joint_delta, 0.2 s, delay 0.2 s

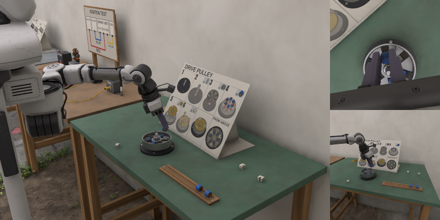R joints -77 95 83 126 -89 -74 151, 690 59 99, 34 -14 -93, -38 -93 1, 14. Torso joints 627. Base. Camera 104 -1110 676, 42 83 -37, 89 -46 -4

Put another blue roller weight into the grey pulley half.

R499498504499505501501498 B500500500
